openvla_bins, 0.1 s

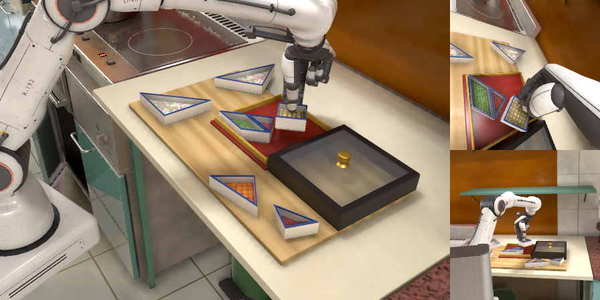R 158 -110 1178, -2 84 54, 20 -52 83, 0, tips 21 57 176, 34 75 178, 9 76 177, -15 61 79, -31 59 72. Base. Camera 709, 1 -81 -59

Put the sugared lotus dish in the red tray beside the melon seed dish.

127 129 129 130 131 130 0 128 128 128 128 128 128 128 128 128 128 128 128 128 128 128 128 128 128
